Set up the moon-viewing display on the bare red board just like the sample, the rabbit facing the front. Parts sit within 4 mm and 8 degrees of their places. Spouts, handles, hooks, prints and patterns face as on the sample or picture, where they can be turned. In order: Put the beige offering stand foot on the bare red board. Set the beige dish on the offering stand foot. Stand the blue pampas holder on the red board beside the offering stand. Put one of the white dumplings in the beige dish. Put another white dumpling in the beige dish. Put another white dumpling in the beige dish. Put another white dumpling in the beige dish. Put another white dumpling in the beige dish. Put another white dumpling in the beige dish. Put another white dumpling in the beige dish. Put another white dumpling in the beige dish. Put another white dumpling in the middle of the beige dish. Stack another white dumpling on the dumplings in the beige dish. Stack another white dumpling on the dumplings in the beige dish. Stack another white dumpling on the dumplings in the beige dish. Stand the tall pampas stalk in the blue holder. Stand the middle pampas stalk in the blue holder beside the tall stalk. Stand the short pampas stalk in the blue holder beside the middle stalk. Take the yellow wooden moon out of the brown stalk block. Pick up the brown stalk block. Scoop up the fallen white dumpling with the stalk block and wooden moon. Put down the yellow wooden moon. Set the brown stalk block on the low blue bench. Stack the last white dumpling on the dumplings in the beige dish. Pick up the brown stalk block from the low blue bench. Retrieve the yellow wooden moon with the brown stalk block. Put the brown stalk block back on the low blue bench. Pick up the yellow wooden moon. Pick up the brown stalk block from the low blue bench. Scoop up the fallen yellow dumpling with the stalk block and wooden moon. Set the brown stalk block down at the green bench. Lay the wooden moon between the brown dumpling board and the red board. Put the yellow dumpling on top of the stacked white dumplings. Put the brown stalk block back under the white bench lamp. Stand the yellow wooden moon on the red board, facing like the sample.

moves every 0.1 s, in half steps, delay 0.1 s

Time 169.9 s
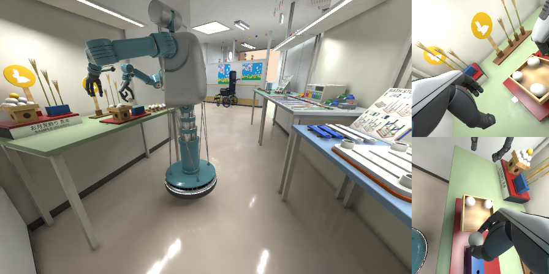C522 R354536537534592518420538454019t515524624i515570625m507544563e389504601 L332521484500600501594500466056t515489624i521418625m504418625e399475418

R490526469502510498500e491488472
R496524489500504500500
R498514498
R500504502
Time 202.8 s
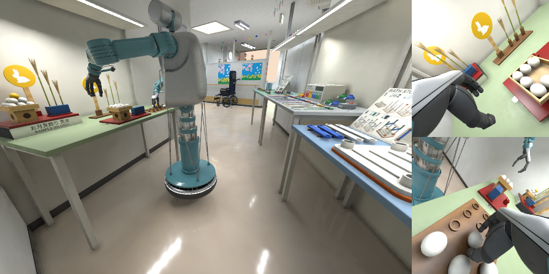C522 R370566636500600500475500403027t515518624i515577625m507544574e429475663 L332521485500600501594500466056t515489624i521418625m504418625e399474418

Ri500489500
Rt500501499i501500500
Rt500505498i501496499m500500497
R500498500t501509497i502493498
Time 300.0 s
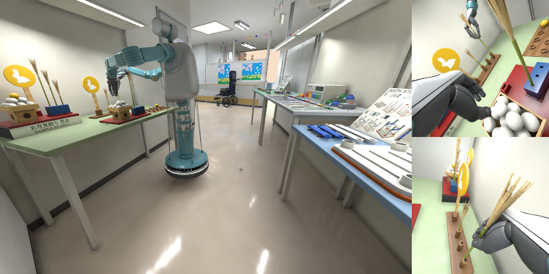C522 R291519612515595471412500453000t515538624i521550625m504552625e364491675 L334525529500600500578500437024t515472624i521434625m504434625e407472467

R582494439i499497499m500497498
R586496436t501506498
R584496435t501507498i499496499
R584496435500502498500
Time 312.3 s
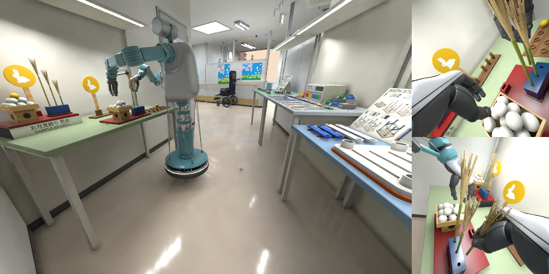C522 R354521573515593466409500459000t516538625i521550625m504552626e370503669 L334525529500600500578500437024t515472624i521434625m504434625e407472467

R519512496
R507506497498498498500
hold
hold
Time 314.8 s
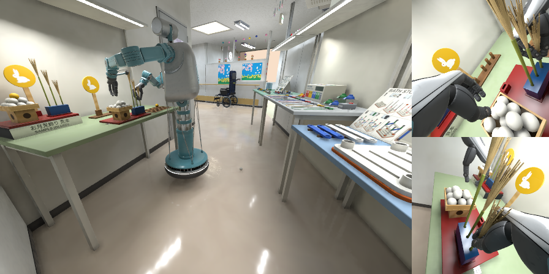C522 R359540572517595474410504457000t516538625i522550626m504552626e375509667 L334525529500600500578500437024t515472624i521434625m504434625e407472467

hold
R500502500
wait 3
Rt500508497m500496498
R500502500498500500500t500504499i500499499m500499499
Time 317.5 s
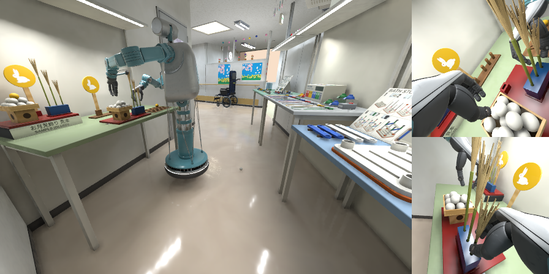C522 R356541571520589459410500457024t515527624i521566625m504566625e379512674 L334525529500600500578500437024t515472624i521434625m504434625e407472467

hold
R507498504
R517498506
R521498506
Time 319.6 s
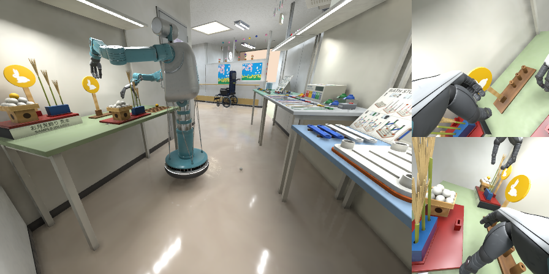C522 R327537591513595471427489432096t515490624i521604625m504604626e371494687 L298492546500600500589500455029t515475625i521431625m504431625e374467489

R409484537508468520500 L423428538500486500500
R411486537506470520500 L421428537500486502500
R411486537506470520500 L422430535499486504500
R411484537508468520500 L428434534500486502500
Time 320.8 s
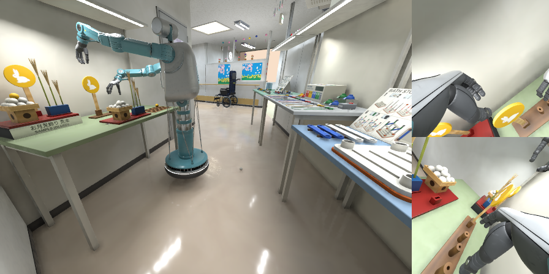C522 R287530607495598483471482406096t515490624i521604625m504604626e358480665 L272468559500600500595500470029t515475625i521431625m504431625e358444530

L498502500
R500514500e500522500 L498512500e496518499
R500530500e500554500 L498530500e488546498
R498548500e500576498 L496548499e485570495
R496556499e501580496 L496556499e483580493
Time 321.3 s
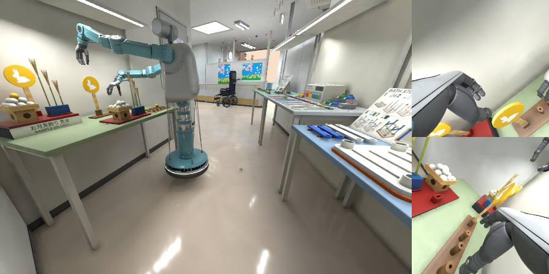C522 R287533607495598483471483406096t515490624i521604625m504604626e359486665 L272471559500600500595500470029t515475625i521431625m504431625e357448529

R498550500e500574498 L500550500e483574493
R500540500e500568502 L502542500e485566495
R500536500e497564504 L502538500e486560497
R500536500e497566504 L502536500e486562499
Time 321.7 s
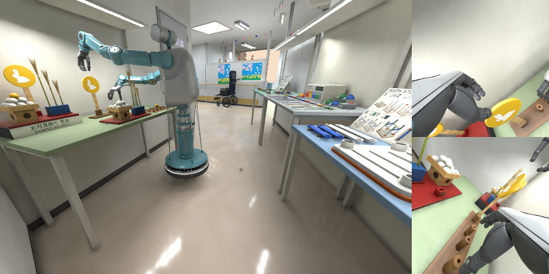C522 R287544607495598483471483406096t515490624i521604625m504604626e359501665 L271481559500600500595500470029t515475625i521431625m504431625e354464527

R500526500e497566504 L502524498e485556503
Re498542500 Le490534508
R502498500 L502498500
R502494498
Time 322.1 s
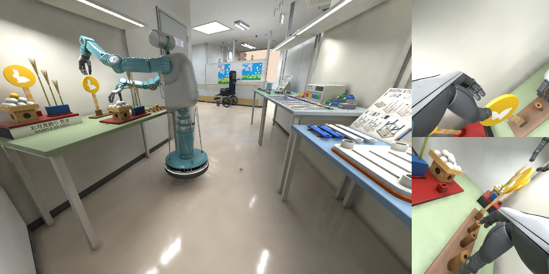C522 R287549607495599483471483406096t515490624i521604625m504604626e358514665 L271487559500600501596500471029t515475625i521431625m504431625e351476528

hold
hold
R498514500 L498516502498500500500
R498524500 L498526502
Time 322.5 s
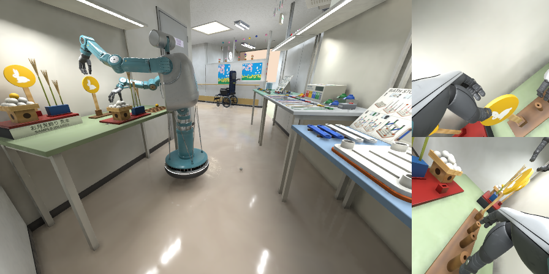C522 R287549607495598483471483406096t515490624i521604625m504604626e358514665 L271487559500600500596500470029t515475625i521431625m504431625e351475528

R498534500 L498542500
R498540502 L498554500
R498542500 L500558500
R500540500 L500554500
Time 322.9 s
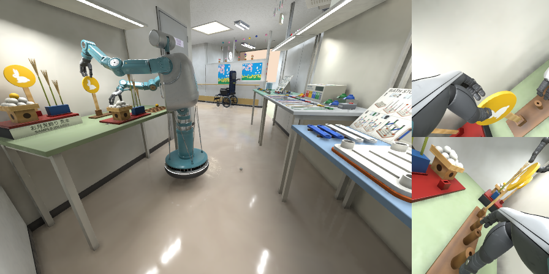C522 R286555607495598483471483406096t515490624i521604625m504604626e359515664 L271495559500600499595500470029t515475625i521431625m504431625e351481527

R500534500 L500546500
R500526500 L500534500
R500514500 L500518500
hold
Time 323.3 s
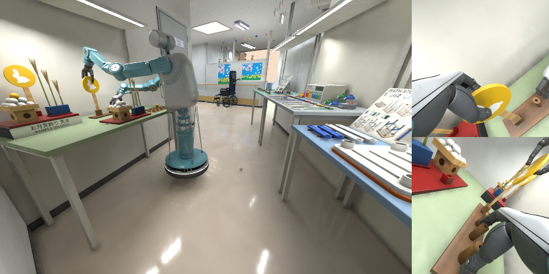C522 R286562607495598483471483406096t515490624i521604625m504604626e359516662 L271504559500600500596500470029t515475625i521431625m504431625e352488525

hold
hold
Rt500508501i500493501m500496500 Lt500494500i500504500m500505500
hold
Ri500496500 Lt500494500i500504500m500505500
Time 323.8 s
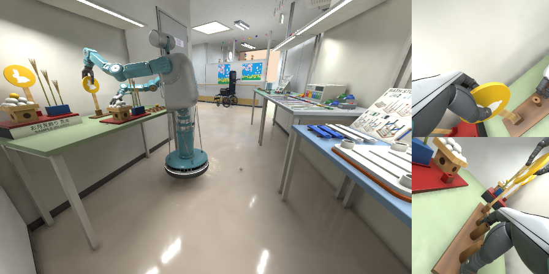C522 R286563607495598483471483406092t515494624i521600625m504602626e360516662 L271505559500600500596500470025t515473625i521433625m504433625e352489525

Rt499500500i500502500m500496500 Lt500495500i500505500m500505500
Rt500499500m500496500 Lt500495500m500505500
Rm500496500 Lt500495500i500505500m500505500
Rm500496500 Lt500495500i500505500m500505500
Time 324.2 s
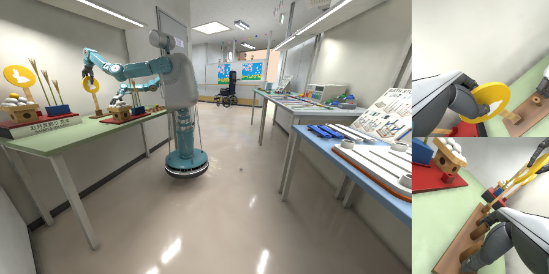C522 R286563607495598483471483406089t515495624i522601625m504598626e360516662 L271505559500600500596500470012t515466625i521438625m504439625e352489525

Rm500496500 Lt500495500i500505500m500505500
Rm500496500 Lt500495500i500505500m500505500
Rm500496500 Lt500498499i500502500m500501499
Rm500495500 Lt501487495i499507497m500504497
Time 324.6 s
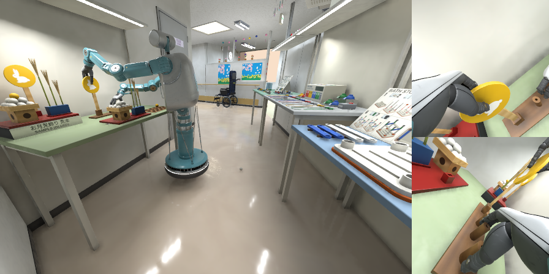C522 R286563607495598483471483406087t515495624i522601625m504593626e359516662 L271505559500600500596500470006t515464625i521443626m504443626e352489525

R500502500m500495500 Lt503476490i499514494m500508496
Rm500500499 Lt504468485i498519491m500511495
Rt500513502i499492502m500497500 Lt504470485
Rt501526501i499484502m500493499
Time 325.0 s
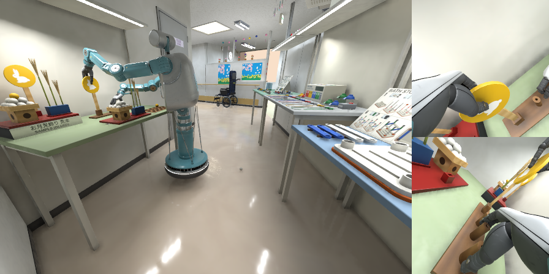C522 R286563607495598483471483406086t515495624i522600626m504590625e359516662 L271505559500600500595500470003t514462624i517444625m504443625e352489525

Rt501535500i499478502m501489499 Lt505470486i504519492m501511495
Ri499481502
Rt501534499i498484501m501488499 L500500500500498500500
Ri498486501 L500494500
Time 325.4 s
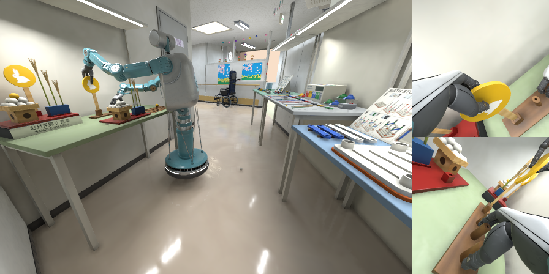C522 R287563607495599484471483406077t515499625i523592627m503589625e359516662 L271505559500600500596500471003t516462624i527445625m504444625e352489525

Rm502487498 L500482502t502469485i492516492
L500464502
L500450500
L500444500
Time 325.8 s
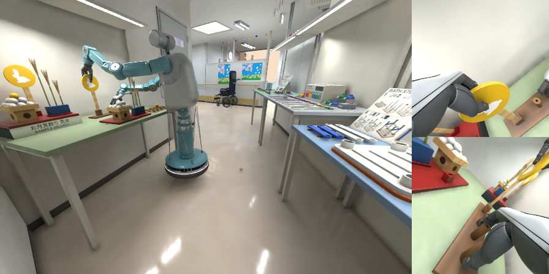C522 R286563607495599484471484406076t515499625i523591627m502589625e359516662 L271500559500600500596500471003t514462624i521444625m504444625e352487526

L500442500
L500446500
L500458500
L500474500
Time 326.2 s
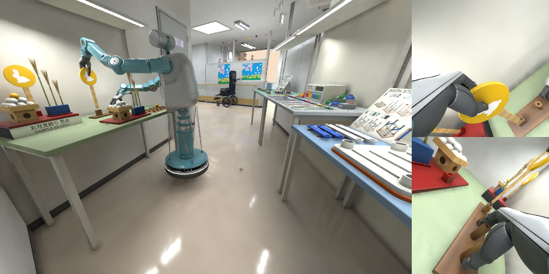C522 R286563607495599484471484406076t515499625i523591627m502589625e359516661 L271488559500600500596500471003t514462624i520444625m504444625e351478528

L500488500i500519492
Ri497488500
hold
hold
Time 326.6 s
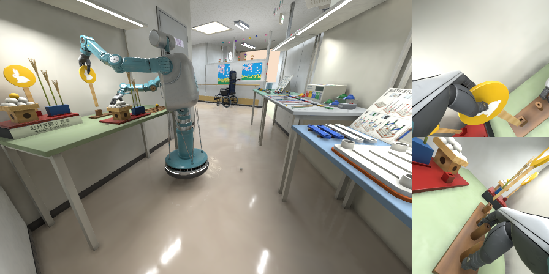C522 R286563607495599484471484406076t515499625i523590627m502589625e359516661 L271486559500600500596500471002t514461624i518443625m504444625e351475529

R500498500
R500496500
R500494500
R500492500
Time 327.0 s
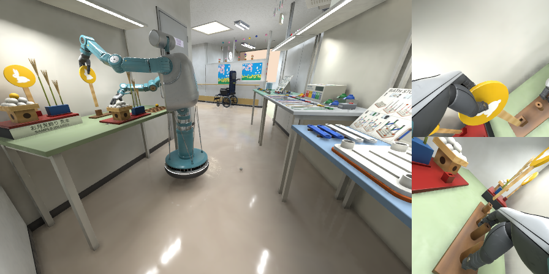C522 R286563607495599485471484406076t515499625i523590627m502589625e359516662 L271486559500600500596500471002t514461624i517443625m504444625e351475529

R500490500
R500488500
R500488500
R500490500
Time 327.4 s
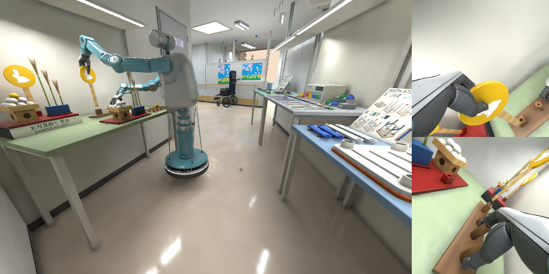C522 R286561607495599484471484406075t515500625i522590627m502589625e359516662 L271486559500600500596500471002t514461624i517443625m504444625e351475529

R500490500 Lt504471486i502520491
hold
R500496500498500502500
Ri496489501m503486499 Lt504470486i495515493m501512494
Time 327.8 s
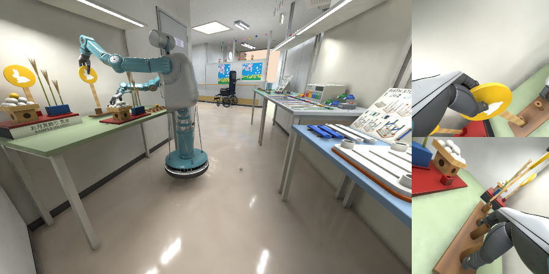C522 R286560607495599484471484406075t515500625i522590627m502589625e359516662 L271486559500600500596500471002t513462624i526446625m504443626e351475529

hold
R502492498 L502492498
R509480496t500532499 L507478497t508470486m500514493
R515464495 L515452495
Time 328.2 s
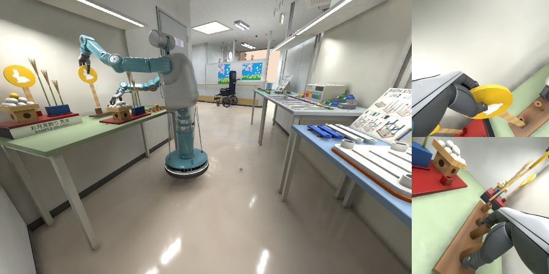C522 R287559607495599484471483406076t515500625i521591627m503590626e359516663 L271485559500600500596500471002t512462624i524446625m505442626e351475529

R522454492 L524424493
R526450491 L528404491t508470486i496516492
R526448491 L530398492
R522452492 L526414493
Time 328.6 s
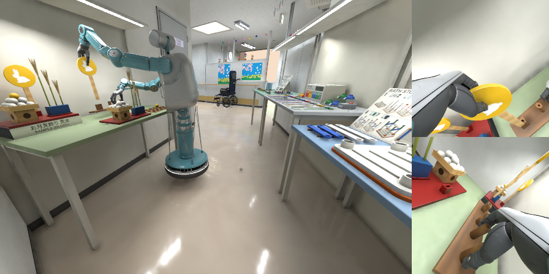C522 R291550605495599484471483406076t515500625i521591627m503590626e361517667 L276469558500600500596500471003t513462624i521445625m504443626e352466529

R517458495 L518440493
R511472496 L509468496
R505486497 L504486499i501519491m501510494
hold
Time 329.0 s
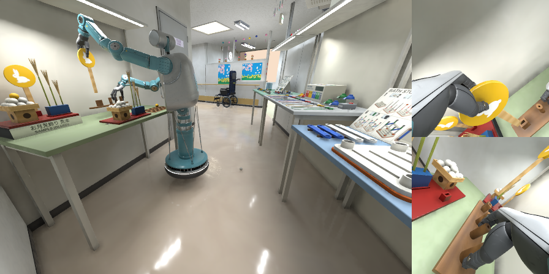C522 R295543604495599484471483406075t515500625i521591627m503590626e361517669 L279458556500600500596500471002t515462624i519444625m504445625e354455531

R500498500496500501500
hold
hold
B499500497
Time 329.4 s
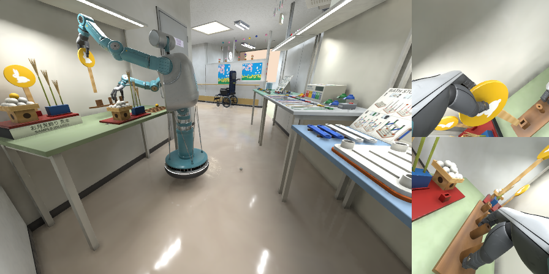C522 R295542604495598483471482406075t515500625i521591627m503590626e361518669 L280457557500600500596500471002t515462624i518444625m505445625e354455531

Rt499531498m504485497 B495500487
B490499472
B484498458
B480497447
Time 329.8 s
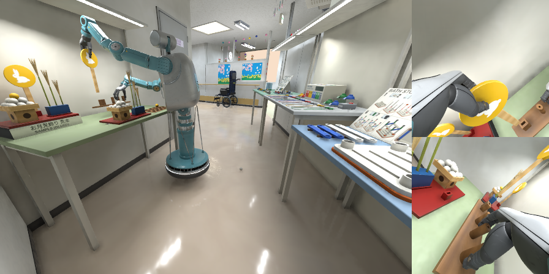C522 R298543613494598484466483408076t514500625i522591627m504590626e366518673 L280458566500600500594499466002t515462624i518444625m505445625e353455535

L502498500500500502500 B477497438
Rt502531499m502485498 Lt503470485m500509495 B475497431
B474497428
B474497428
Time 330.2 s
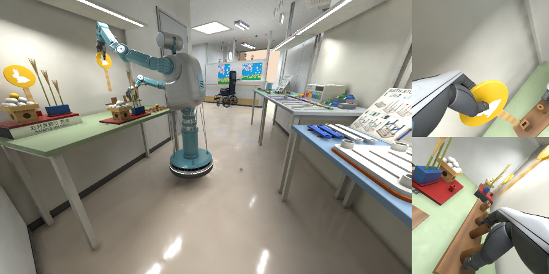C522 R315543643491598485448482416076t513500625i522591627m504590626e391518687 L288458601500600500585500448002t515462624i518444625m505445625e353455555

B475497431
B477497437
B480497447
B484498458
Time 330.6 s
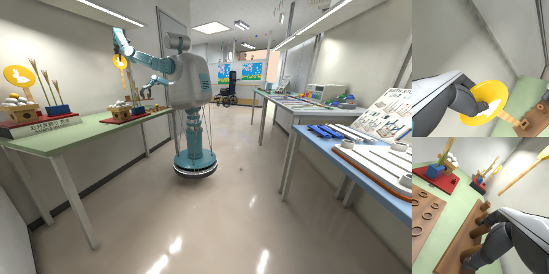C522 R338542670487598487432482428076t514500625i521591627m504590626e423518698 L303457634500600500573500432002t515461624i518443625m504444625e358455577

Rt503531499 B490498471
B495499485
B499500495
Lt503471487i501520491m500509496 B500499495
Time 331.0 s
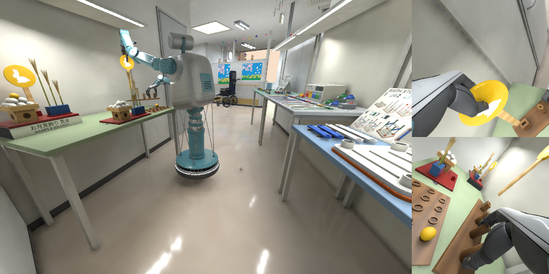C522 R348543679487598488427482434076t515500625i521591627m504590626e438518701 L310457646499600500568500426002t515461624i518443625m504445625e361455586

R500496498500500500500 B499498490
Lt502471486i499518491 B498496484
Lt504470486i493511495m501512494 B498495478
Li493508496m501513493 B497494472
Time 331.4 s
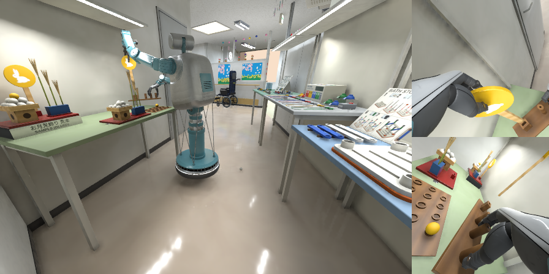C522 R352542684487599489425483436076t515500625i521591627m504590626e441517703 L313457652500600500565500424002t512462624i527448624m504442626e362455590

Lt508469485i494510495m501514493 B497493467
Lt508470486i497515493 B496492462
B496491457
B495490453
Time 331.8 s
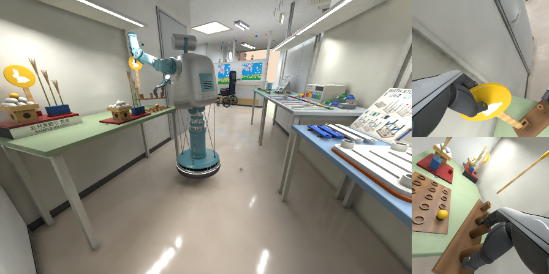C522 R365542699486599491418483445076t515500625i521591627m504590626e455517707 L323458671500600500556500417003t512461624i522444625m504442626e364455603

R500498500498500502500 B495489448
Lt508471486i497517492 B494488444
B494487440
B494487436
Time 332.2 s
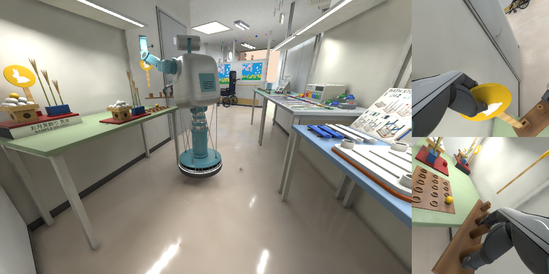C522 R388542719484598493410483459076t515500625i521591627m504590626e477517712 L342458698500600500542500409003t513461624i522444625m504442626e371455623

B493486432
B493485429
B492485427
Lt509471486 B492485424
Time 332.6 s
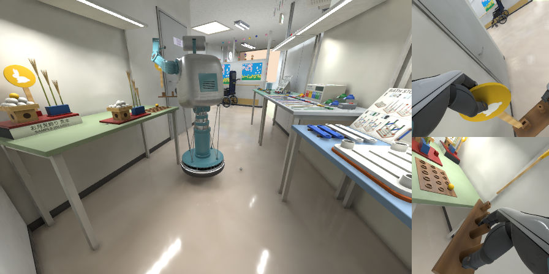C522 R422542738483598496404483479076t515500625i521591627m504590626e507517713 L373458728500600500522500402003t513461624i522444625m504443626e385455648

B492484422
B492483420
R502498500 B491483418
B491483416
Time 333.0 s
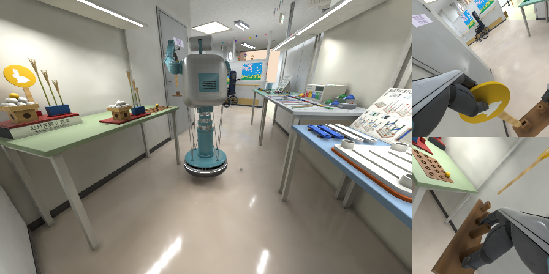C522 R465543751483598500402483503076t515500625i521591627m504590626e541517706 L415458753500600500498500400003t514462624i522444625m504444625e407455672

B491483416
B491482416
B491482415
B491483415
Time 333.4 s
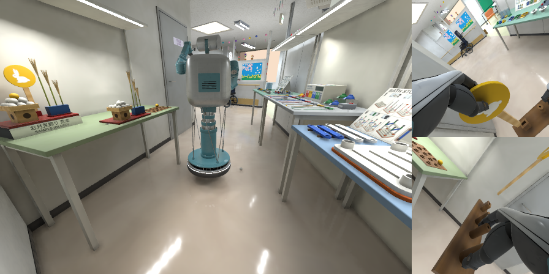C522 R513542753483598505406483528076t515500625i521591627m504590626e575517690 L465458768500600500472500404003t515462624i522444625m504444625e436455691

B491483416
B491483417
B492483418
B492483420
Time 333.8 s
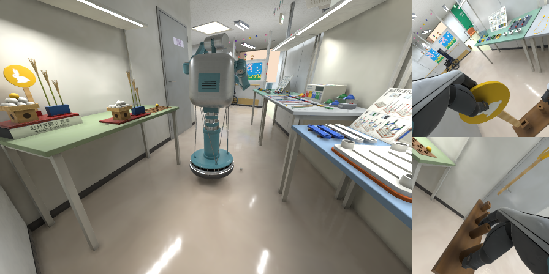C522 R559542742485598509416483551076t515500625i521591627m504590626e603517665 L517458769500600500448500414003t515462624i522444625m504444625e470455702

B492484422
B492484424
B492485427
B493485430
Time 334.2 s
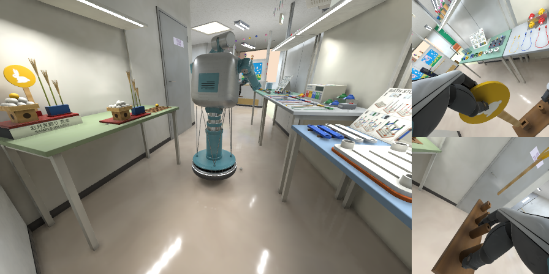C522 R599542722488598512430483570076t515500625i521591627m504590626e623517637 L564458758500600500430500429003t515462624i522444625m504444625e503455704

B493486433
B494487437
B494488441
B494489444
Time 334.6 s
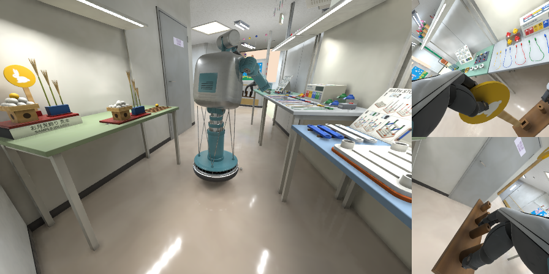C522 R628542698490598514446483582076t515500625i521591627m504590626e634517609 L601457740500600500417500445003t515462624i522444625m504444625e531455700

Rt500531498i497488500 B495489448
B496490453
B496491459
B496492464
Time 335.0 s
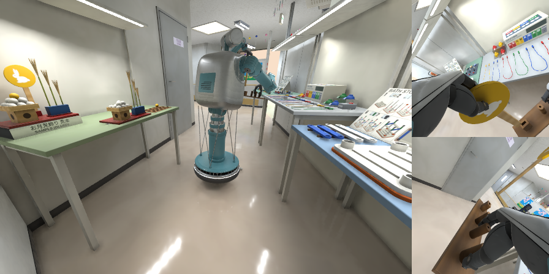C522 R646542676493598516459483590076t515500625i521592626m504590626e639517586 L626458722500600501409500458003t515462624i522444625m504444625e551455693

B497493468
B498495473
B498496479
B498497484
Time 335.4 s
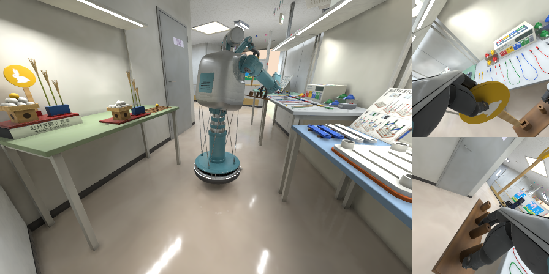C522 R655542662494598516468483593076t515500625i521592626m504590626e640517572 L639458710500600501406500467003t515462624i522444625m504444625e563455687

B499497489
hold
hold
hold
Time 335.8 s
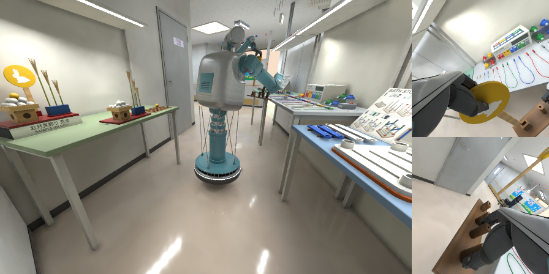C522 R658542658495598516470483594076t515500625i521592626m504590626e640517567 L643458705500600501405500469003t515462624i522444625m504444625e567455684

hold
hold
hold
hold
